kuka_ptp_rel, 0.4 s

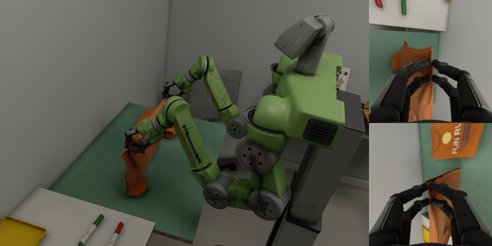R joints 13 -11 73 79 147 128 -59, 586 -253 310, 63 9 -77, -76 -10 -64, 0, tips 18 -10 144, 18 5 143, -18 7 144, -18 -8 144. L joints -11 -25 77 92 118 134 -38, 529 162 309, 63 9 -77, 76 10 64, 0, tips 18 9 145, 18 -7 144, -18 -8 144, -18 9 145. Torso joints 698. Base. Camera 59 921 1001, 28 -79 -54, -91 -40 10

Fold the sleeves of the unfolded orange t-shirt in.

R: PTP_REL {A1 -1.73, A2 5.16, A3 -4.60, A4 -4.79, A5 0.86, A6 -4.29, A7 2.61}
L: PTP_REL {A1 1.93, A2 5.87, A3 -4.87, A4 -4.61, A5 4.14, A6 -3.41, A7 2.01}
